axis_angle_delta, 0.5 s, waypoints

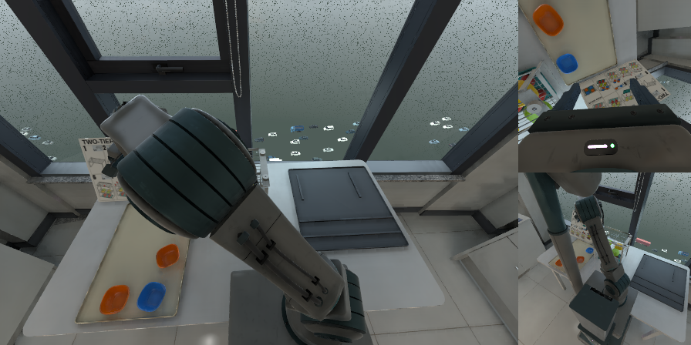R 414 502 334, 11 43 -90, 14 89 44, 93. Base. Camera 1 145 790, 66 -4 -75, -6 -100 0

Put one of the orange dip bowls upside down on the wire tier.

position: -10.1 1.6 -10.2; rotation: 0.27 -0.82 0.50 20.8
base: 0.0 0.0 0.0
